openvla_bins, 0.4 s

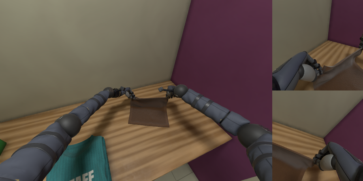R 234 46 787, -2 64 77, 14 -76 63, 0, tips 17 45 123, 23 52 126, 3 45 124, -13 47 121, -28 49 109. L -20 55 838, 62 62 48, -24 73 -64, 0, tips 19 -40 124, 22 -51 126, 4 -46 125, -13 -47 122, -28 -49 109. Base. Head 0 41. Camera 702, 0 -75 -66

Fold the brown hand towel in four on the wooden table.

125 148 121 146 130 127 0 128 128 128 128 128 128 128 128 128 128 128 128 128 128 128 126 146 118 143 148 144 0 128 128 128 128 128 128 128 128 128 128 128 128 128 128 128 128 128 128 128 128
